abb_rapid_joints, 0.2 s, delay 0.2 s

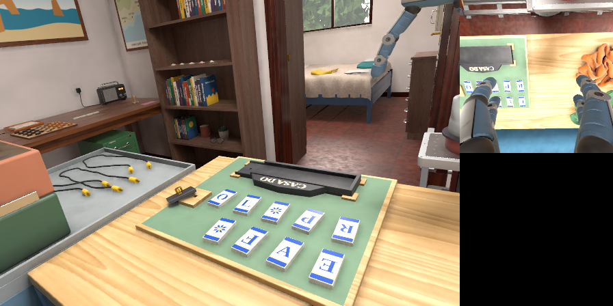R joints 21 -9 125 0 64 -111, 612 -119 291, 0 0 -100, 0 100 0, 126, tips 18 -74 147, 18 74 147, -18 74 147, -18 -74 147. Torso joints 343. Base. Camera 1200 -91 369, -73 -58 -36, -58 81 -12
MoveAbsJ [21.1,-8.9,124.5,-0.1,64.3,-111.1], vmax, fine, tool0;
g_MoveTo 126.1;
Set_thumb [18.4,-73.8,146.7];
Set_index [18.4,73.7,146.7];
Set_middle [-18.4,73.7,146.7];
Set_ring [-18.4,-73.6,146.7];
Set_torso [343.1];
Set_base [0.0,0.0,0.0];

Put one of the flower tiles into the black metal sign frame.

Set_base [0.0,-77.8,0.0];
